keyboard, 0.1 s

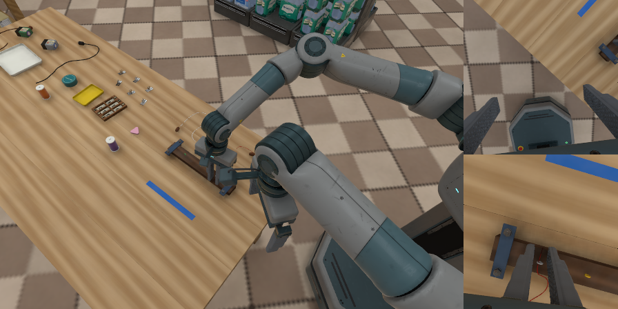R -29 866 482, -4 100 -8, -86 1 50, 20. L 92 600 237, 0 100 0, -23 0 97, 128. Camera 899, 3 83 56, 100 -4 0

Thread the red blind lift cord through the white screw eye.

-
